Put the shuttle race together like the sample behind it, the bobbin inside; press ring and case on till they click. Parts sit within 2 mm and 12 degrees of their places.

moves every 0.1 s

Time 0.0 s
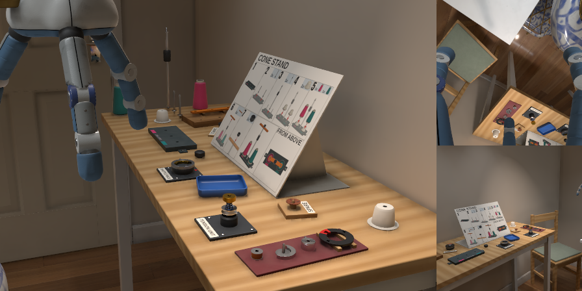C517 R467529359501600500459500591142t500418647i571541647m429541647e386461351

hold
B503503500
B509510500
B518520500
B526530501
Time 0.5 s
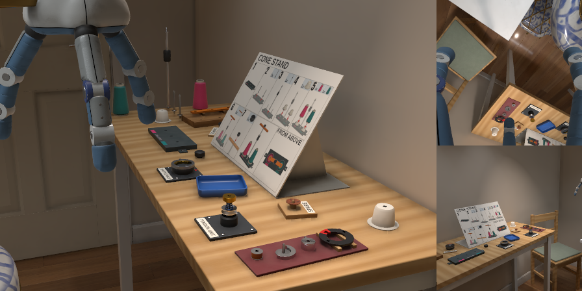C517 R470528366501600500459500591142t500418647i571541647m429541647e388461356

B533537501
B538542500
B541546500
B541547501
B540545501
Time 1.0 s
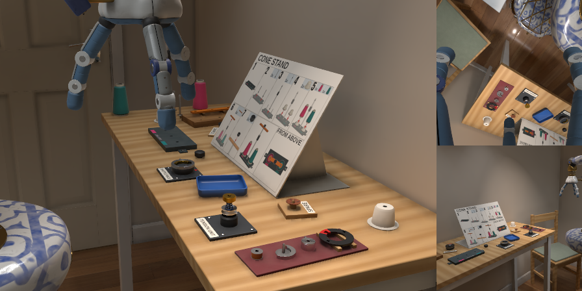C517 R479528398501600500459500591142t500418647i571541647m429541647e397461386

B537541501
B531536500
B524528500
B516518500
B508508500
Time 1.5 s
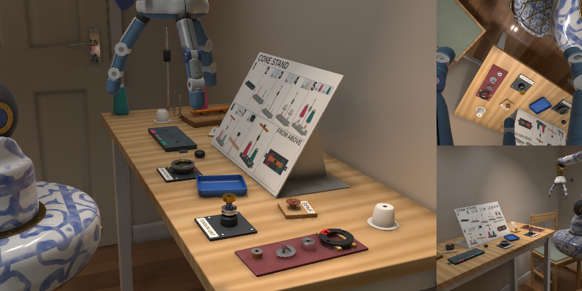C517 R486529417501600500459500591142t500418647i571541647m429541647e404461408

hold
hold
hold
hold
hold
hold
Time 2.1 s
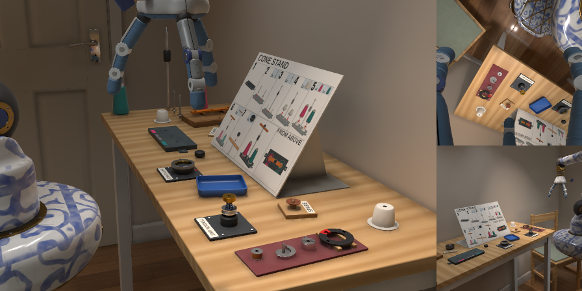C517 R486528417501600500459500591142t500418647i571541647m429541647e404461408

hold
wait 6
R504505503t500504500i496498500m504498500
R509511506t500510500i492495500m508495500
R515518510500501500500t500512500i490494500m510494500
R520523513t500510500i491495500m509495500
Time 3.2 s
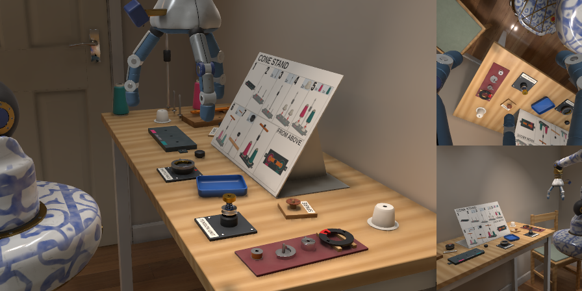C517 R490534420500600500459500591126t500429647i561535647m439535647e409459413

R522526514500501500500t500507500i491495500m509495500
R523527515t500505500i491495500m509495500
R523527515500501499500t500505500i491495500m509495500
R523526515500501499500t500506500i491495500m509495500
R523526515500501499500t500507500i491495500m509495500
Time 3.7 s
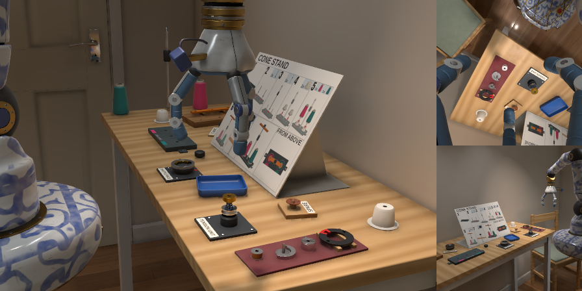C517 R503549428500600500461500592099t500439647i548528647m452528647e425458436

R523527515500502499500t500508500i491495500m509495500
R523527514t500508499i490494498m510494498
R523527514t500508499i490494494m510494494
R523527515501501499500t500508499i490494490m510494490
R523527515t500508500i489494488m511494488
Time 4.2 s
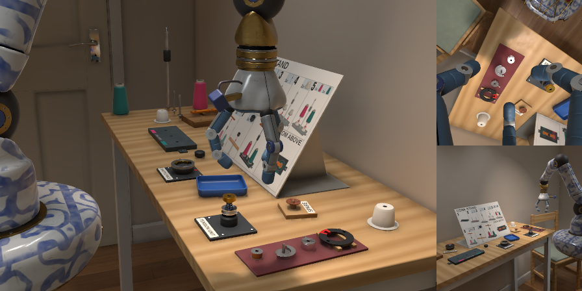C517 R515564436500600500463500593066t500451646i532519639m468519639e442466453

R522528514500501500500t500511494i490494491m510494491
R521528514500501500500t500512491i490494495m510494495e526520518
R520530513500501499500t500512488i493496498m507496498e524520516
R518531512501501499500t500512492e523520513
R515533510501501499500t500509495
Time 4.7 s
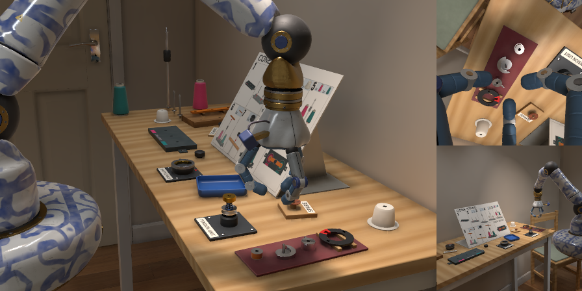C517 R526581443499600500465500594036t500470634i521512632m479512632e457477462

R512533508500501499500t500506498
R506526505t500505499
R502518502t500495502i497498498m503498498
R501509500t500506496i485491491m515491491
R500503500t500506498i496497498m504497498
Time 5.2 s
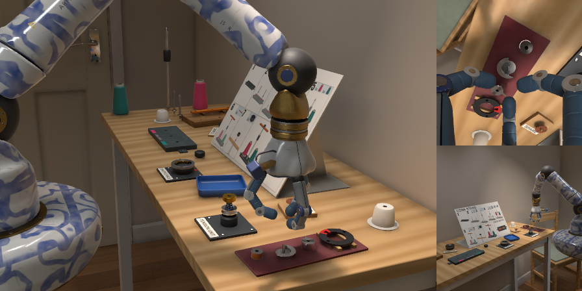C517 R529591445500600500465500594021t500476631i513507628m487507628e463483464

Rt500514494i491495495m509495495
Rt500499502i508505505m492505505
R500501500t500498503i502502505m498502505
R501507500t500501504i502501505m498501505
R501515500t500505501m502499502
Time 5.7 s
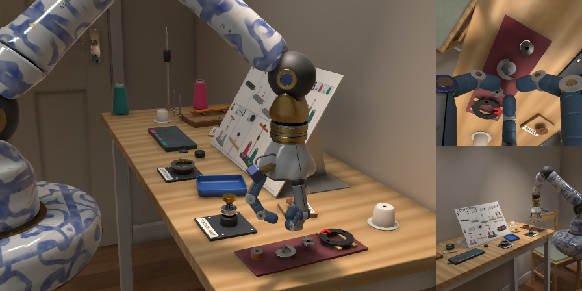C517 R529593445500600500465500594019t500481633i515509633m485509633e464484464

R501523500t500503499i498498499m502499499
R501528500t500502500i499499500m501499500e513515504
R501524500
R501516501
R500508500
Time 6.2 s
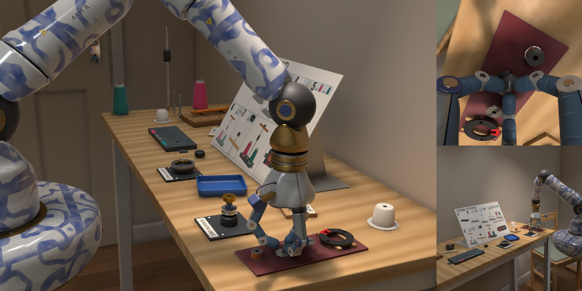C517 R529605445500600500465500594015t500485633i514507633m486508633e470490465

hold
hold
Rt500503500i497499500m503499500
Rt500505500i495498500m505498500
Rt500505500m505498500
Rt500505500i495497500m505497500
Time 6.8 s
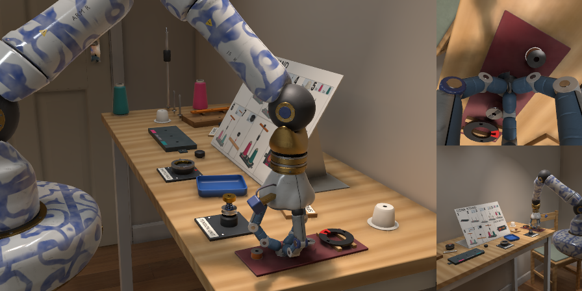C517 R529605445500600500465500594007t500489633i510506633m490506633e470490465

Rt500505500i496497500m504497500
Rt500505500i495497500m505497500
Rt500501498i498498497m502498497
Rt500503496i494497494m506497494
Rt500506494i491495491m509495491
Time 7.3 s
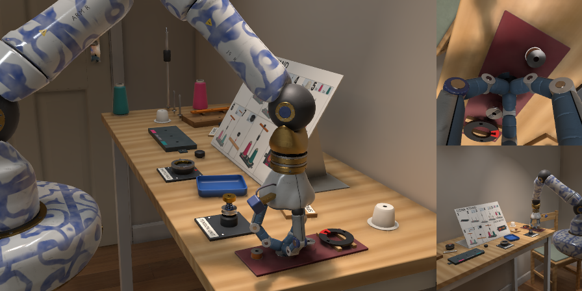C517 R529605445500600500465500594001t500491633i508504633m493504633e470490465

Ri491495493m509495493
R500498500
R500493500m508496494
R500488500
R500484500
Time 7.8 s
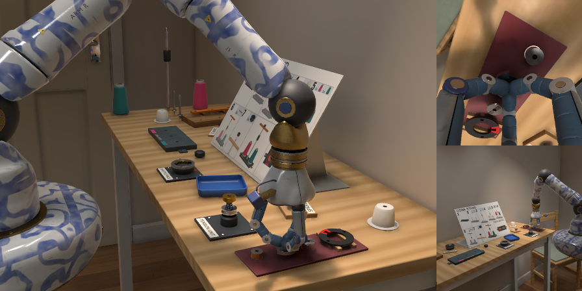C517 R529603445500600500465500594000t500492632i507504632m493504632e469489465

R500484500
R499490500
R500496500
hold
hold
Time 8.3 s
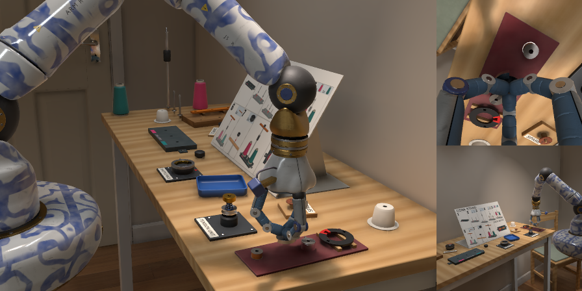C517 R529598445500600500465500594000t500492632i507504632m493504632e467487464

R500493500500502500500
R499484502500504500500
R498473509500506500500e486490506
R497465518500507500500e480488509
R494467533500509500500e476489513
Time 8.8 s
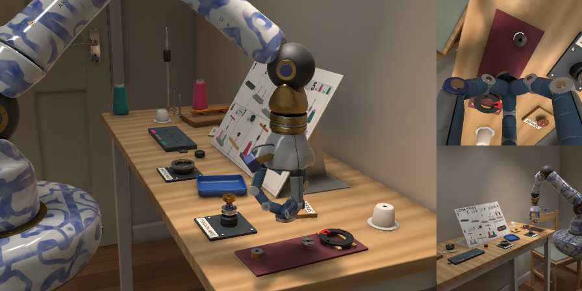C517 R528588449500600500473500596000t500492632i507504632m493504632e461482466

R491475546500510500500e476493517
R489487554500510501500e479499521
R488496557500510501500e482504523
R488499559500510500500e483507524
R487500559500510500500e483508524
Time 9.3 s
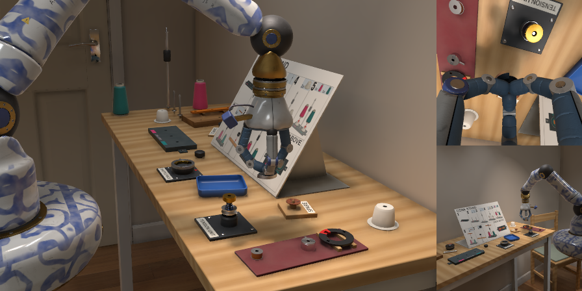C517 R523581474500600500490500599000t500492632i507504632m493504632e449482478

R485500558500510500500e483509522
R481500556501511500500e481508520
R476500553501511500500e478506519
R471500551501510500500e476505517
R467500549501510500500e474504515
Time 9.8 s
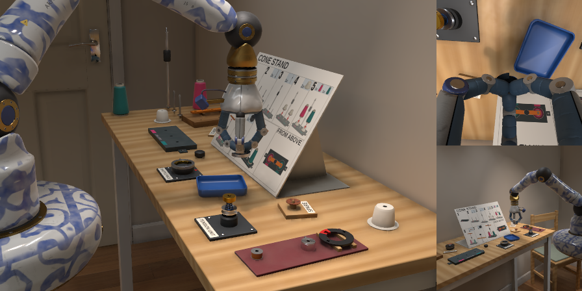C517 R513581505500600500510500600000t500492632i507504632m493504632e438486489

R463499547500510500500e472504513
R461499546500510500500e472504512
R461501545500510500500e473506512
R461504544501510500500e475509513
R463510542501510500500e477512513
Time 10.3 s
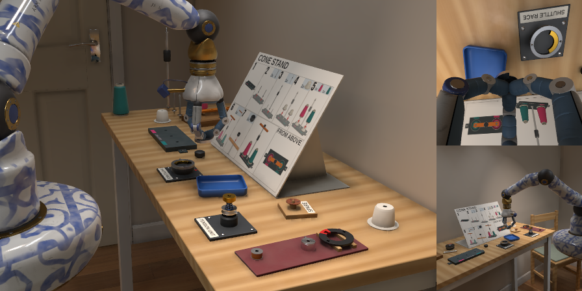C517 R490581533501600500530500595000t500492632i507504632m493504632e423490496

R470520534500509500500e484516514
R478528524500508501500e490518514
R488525513501506501500
R496518505501504500500
R499509500
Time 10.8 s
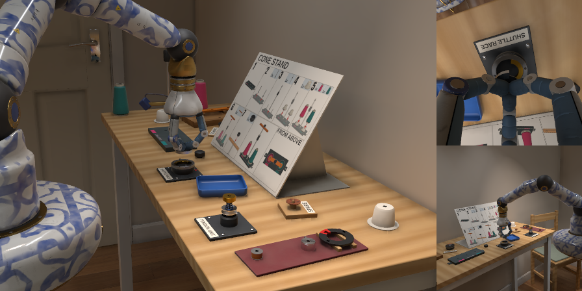C517 R480593545500600500543500590000t500492632i507504632m493504632e418498503

hold
hold
R501499500
hold
R500500500
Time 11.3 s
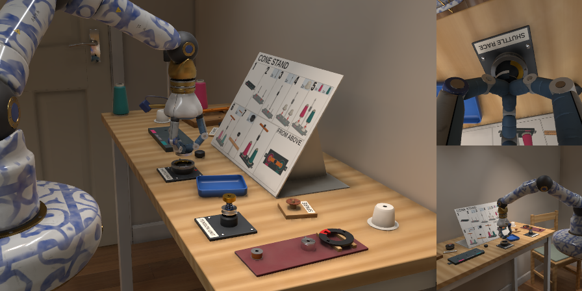C517 R480594545500600500543500590000t500492632i507504632m493504632e418498503

R500502500503499501500
R499505500506499502500
R499506499510499503500
R499507499512498505500
R500506499510498504500
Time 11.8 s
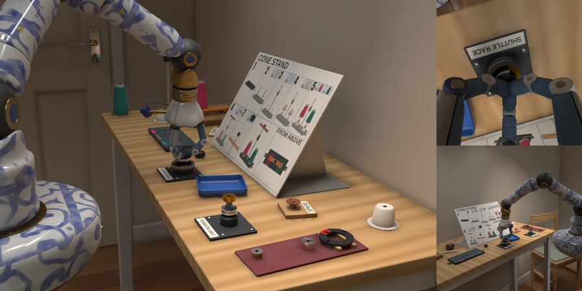C517 R479597545494599515541489590000t500492632i507504632m493504632e422494500

R500505500507499502500
R499504500504500501500
R500504499
R501503498
hold
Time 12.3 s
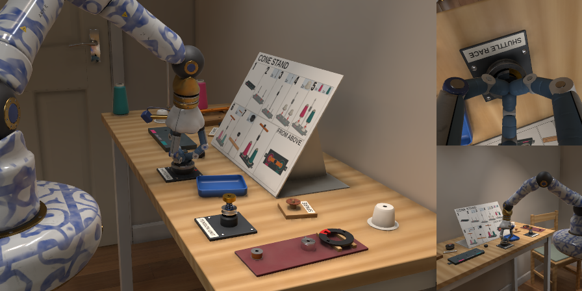C517 R479599545493598520541485590000t500492632i507504632m493504632e425492498

R500501498498500500500
R500501499496500499500
R500501500493500497500
R500501501490500496500e486514511
R500502502490500496500
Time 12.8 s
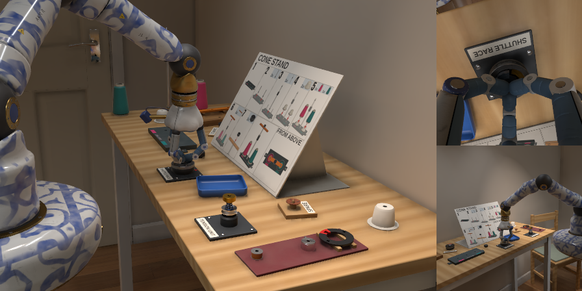C517 R479600544497600508540494591000t500492632i507504632m493504632e422496501

R500503502491500497500
R500503501494500498500
R499503500497500498500
R500502500499500499500
hold
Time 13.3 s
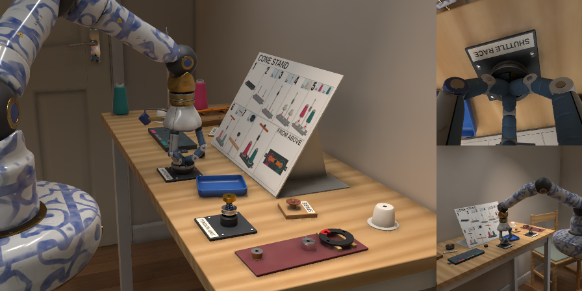C517 R479601545500600500540500592000t500492632i507504632m493504632e419501504

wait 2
Rt500503498i496498497m504498497
Rt500499500i499500500m501500500
Ri501500500m499500500
Rt500498500i501501500m499501500
Rt500498500i502501500m498501500
Rt500497500i502502500m498502500
Rt500497500i503502500m497502500
Rm497502500
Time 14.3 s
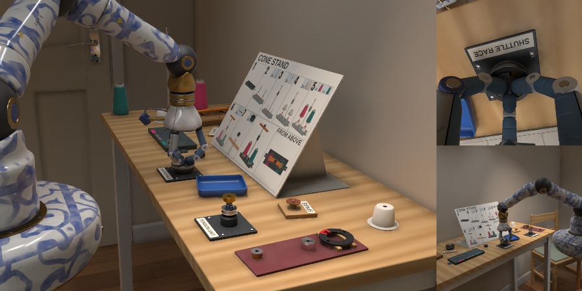C517 R479601545500600500540500592008t500487632i510506632m490506632e419501504

Rt500498500i502501500
hold
R500497500t500495500i505502500m495502500
R500492500t500490500i509505500m491505500
R500485500t500485500i513508500m487507500
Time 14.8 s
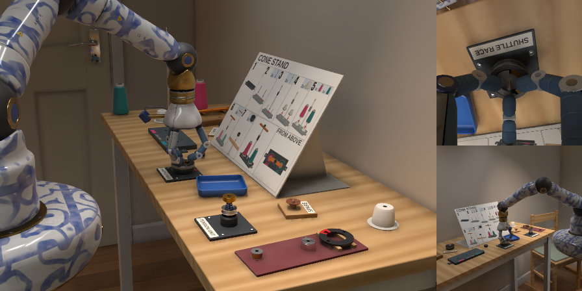C517 R479599545500600500540500592025t500479632i517510632m483510632e419500504

R500477500t500484504i515509505m485509505
R500476500t500487506i513508507m486508507
R500482499i509505506m491505506
R500490500e497498499
R500496500
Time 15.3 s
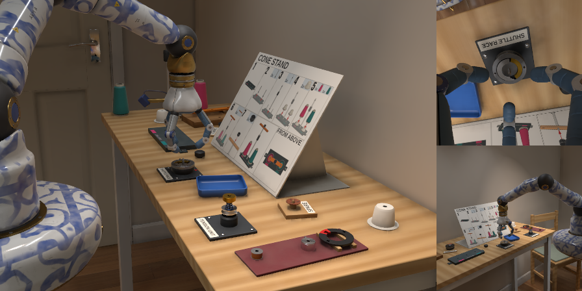C517 R479590545500600500540500592059t500464638i532519639m468519639e418496501

hold
hold
hold
Rt500497502i502501502m498501502
Rt500487507i511506506m489506506
Rt500471510i524514509m476514509
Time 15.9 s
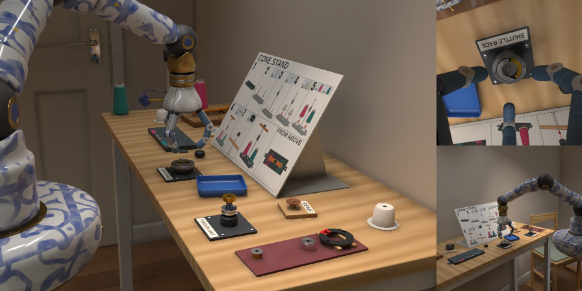C517 R479590545500600500540500592067t500459641i536521642m464521642e417496502

Rt500463506i532518505m468519505
Rt500470501i527516501m473516501
Rt500483498i516509498
hold
hold
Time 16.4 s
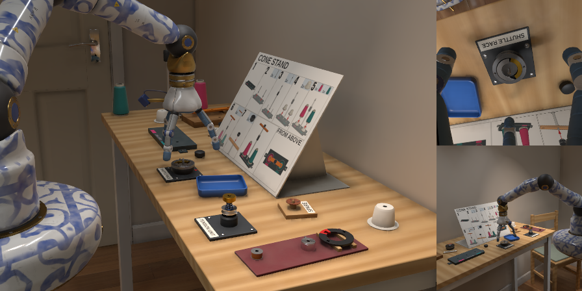C517 R479590545500600500540500592142t500419647i570541647m430541647e417496502

hold
hold
R500493499t500508500i495497500m505497500
R501486497t500512500i490494500m509494500
R504478489500501500500t500511500i490494500m510494500
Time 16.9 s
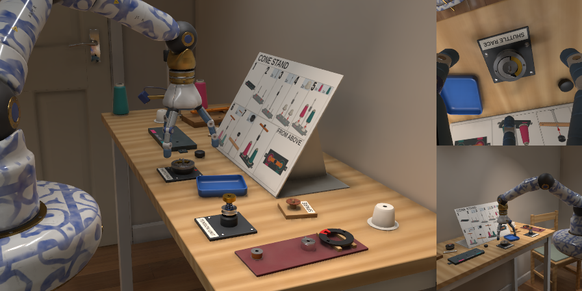C517 R479587544500600500540500592135t500426647i565538647m434538647e417494501

R507474481500502500500t500508499i491495499m509495499
R509478473500502500500t500506500i491495500m509495500
R511485468500502500500t500505500i490494500m509495500e501485487
R513491466499502500500t500505500i489494500m510494500e503488489
R513495465499502500500t500507500i490494500m510494500e505489489
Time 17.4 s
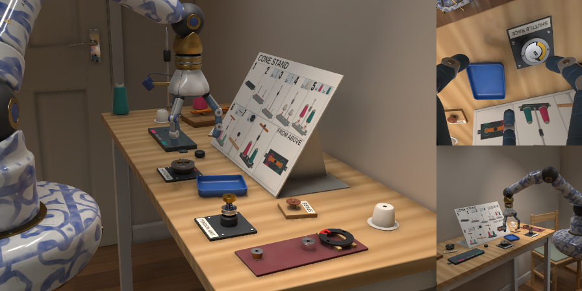C517 R485578530500600500543499590104t500437647i550529647m449529647e418485493

R514498464500502500500t500508500i490494500m510494500e506489489
R514499464500502500500t500508500i490494500m510494500e507490490
R514499464499502500500t500508500i490494500m510494500e508491491
R513500464499502501500t500508500i490494500m510494500e509492490
R513500464499502500500t500508500i489494500m511494500e509493490
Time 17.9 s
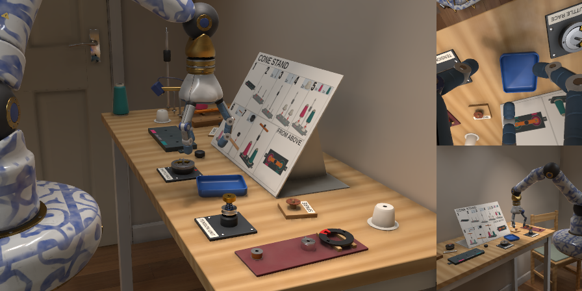C517 R492577510500600500547500588073t500449647i536520647m464521647e422480487

R513500464500502500500t500510500i489494500m511494500e509493490
R513500464500502500500t500512500i489494500m511494500e510494491
R513500464499502500500t500512500i495497500m505497500
R513499464499502500500t500512500i496498500m505497500
R513499464500502500500t500513500i498499500
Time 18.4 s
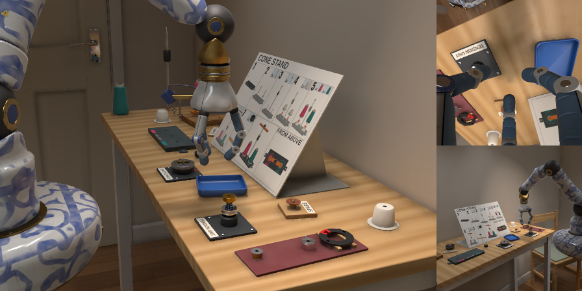C517 R499577490500600500550500587044t500466647i523514647m476514647e428476481

R514500464500502500500t500502499i494497498m506497498
R514500464499502500500t500502500i499499500m501499500e513499494
R513499465499502500500t500502499i499499499m501499499e513500495
R513500465500502500500t500508498i495497498m505497498e514500493
R513500464500502500500t500502500i501501500m499501500
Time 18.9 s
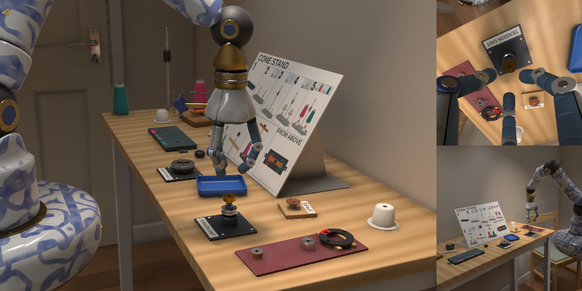C517 R507577471500600501553500585032t500474646i520511646m480511646e436475477

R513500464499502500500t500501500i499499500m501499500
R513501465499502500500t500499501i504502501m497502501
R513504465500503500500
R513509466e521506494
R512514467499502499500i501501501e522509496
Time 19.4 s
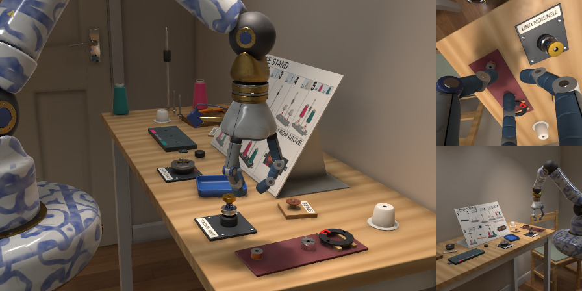C517 R514579451499600501557500582034t500475646i522512646m479512646e446476471

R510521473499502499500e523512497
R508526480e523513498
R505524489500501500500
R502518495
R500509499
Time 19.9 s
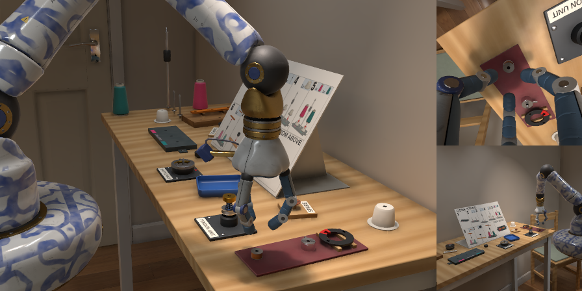C517 R517591442500600500559500581034t500475646i522513647m479512646e457482470

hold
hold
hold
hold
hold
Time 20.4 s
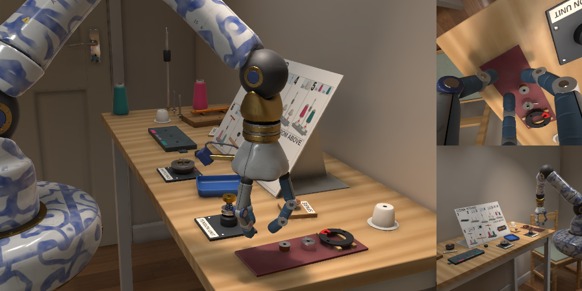C517 R517592442500600500559500581034t500475646i522513647m479512646e457482470

R505496502500506500500
R511492506500514500500
R523493511500524500500
R531497515500530500500e513524517
R525504512500526500500
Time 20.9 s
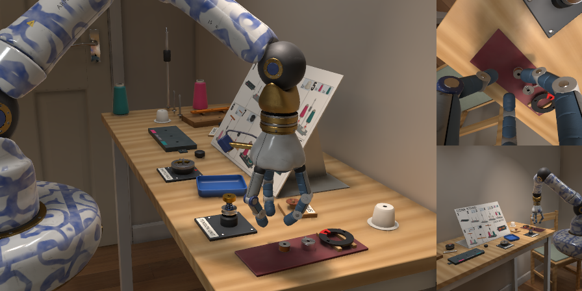C517 R526589446500600500581500558034t500475646i522513647m479512646e460488475

R513508507500518499500
R505506502500509499500
hold
hold
hold
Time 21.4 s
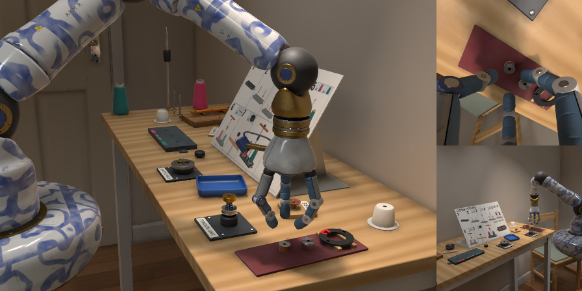C517 R530592448500600500590500544034t500475646i522513647m479512646e463492477

R500506500t500502500i499499499
R500513500t500503499i495497498m504498499
R500519500t500501500i498499500m501499500
R500522500t500501500i499499500
R500519500t500503499i496498499m504498499
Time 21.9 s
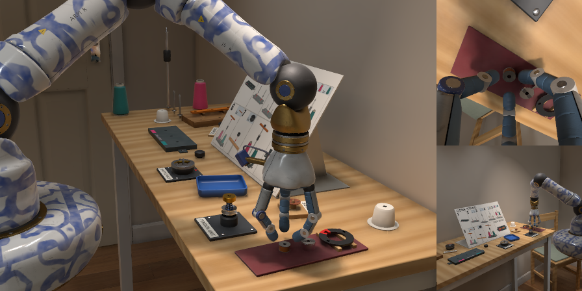C517 R530599448500600500590500544030t500477646i520511646m480511646e466496477

R500514500t500499500i500500501m499500500
R499507500t500502500i496498499m504498499
Rt500500501i501500501m499500501
Rt500501500i498499499m502499500
Rt500502499i496498498m503498499
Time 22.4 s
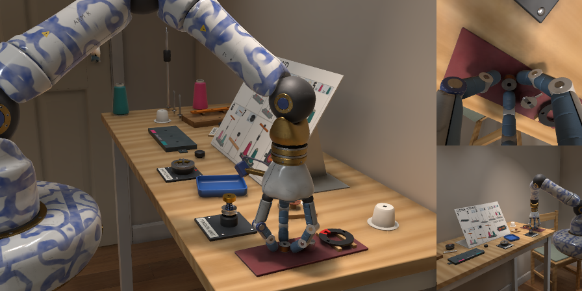C517 R530603448500600500590500544025t500479646i517510646m482510646e467497477

Rt500504501i497498501m503499501
Rt500503501i498499501m502499501
Rt500503501i498499501m502499501
Rt500505500i496498500m504498500
Rt500505500m504498500
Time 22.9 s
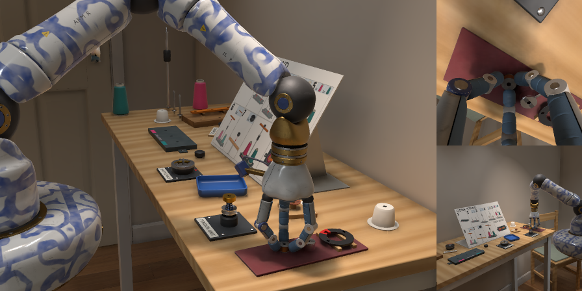C517 R530603448500600500590500544017t500483647i514508647m485508647e467497477

Rt500502499i498499499m502499499
Rt500504497i494497496m506496496
R500499500
R500494500i495497497e498500502
R500488500
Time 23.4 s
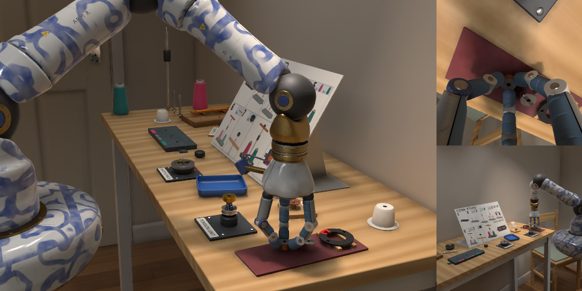C517 R530601448500600500590500544016t500484646i513507646m486508646e466497478

R500484500
R500484500m505497498
R500490500
R500496500
hold
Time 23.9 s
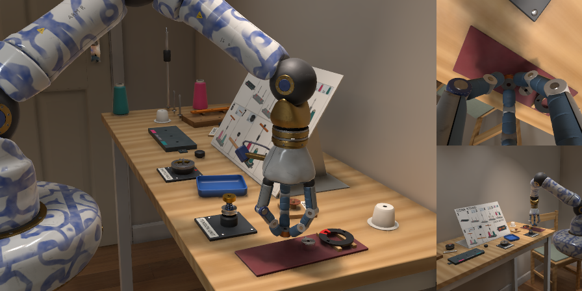C517 R530596448500600500590500544016t500484646i513507646m486508646e464494477

hold
R500493500
R499485503
R496474511500499500500
R492467522500498500500e477485507
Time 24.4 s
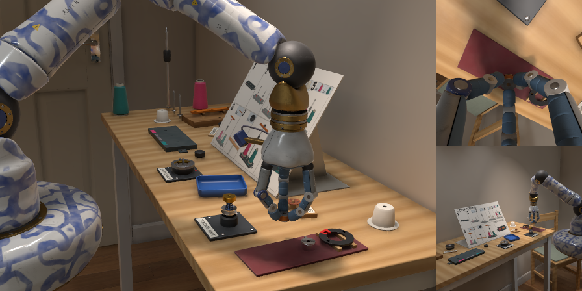C517 R529587452500600500589500545016t500484646i513507646m486508646e461491477

R486472537500498500500e472488514
R482483550500498500500e469492517
R480492556500498501500e470496518
R479497557500498501500e472500518
R478500557500498500500e473502518
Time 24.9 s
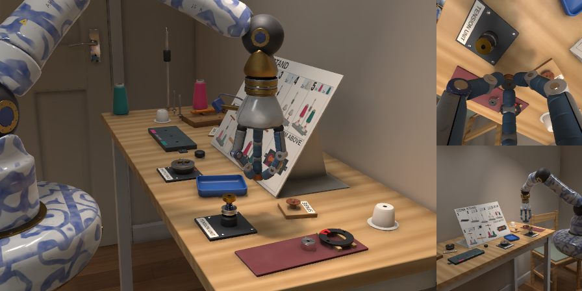C517 R518581479500600499588500548016t500484646i513507646m486508646e445487486

R478500557500498500500e474503516
R476500556501498500500i495499498m506497497e475504514
R474500555501498500500e475504513
R470500553501498500500e474504512
R468500552500498501500e474505511
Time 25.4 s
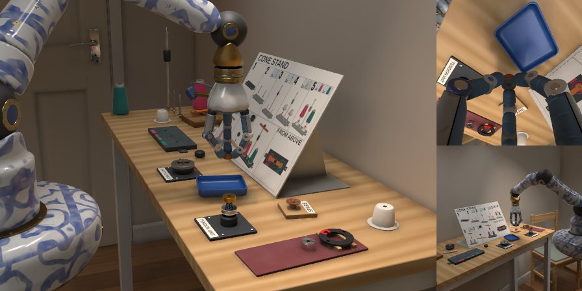C517 R504581509500600500586500551016t500484646i513508646m486508646e430489494

R466500551500498501500e475506510
R466500551501498500500e475506509
R465501550501498500500e477507509
R465504548500498500500e480510510
R469511543500498500500e484513511
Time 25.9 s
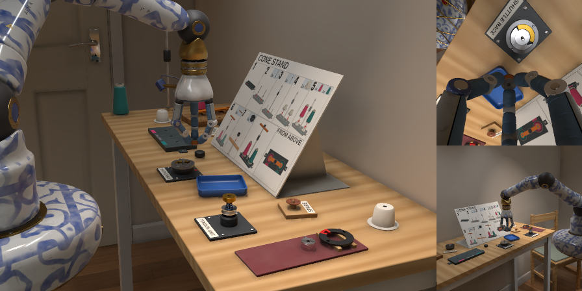C517 R485582537501600499584500554016t500484646i513508646m486508646e417494500

R474517536501498500500e489516511
R484518522
R493515509
R499509502
hold
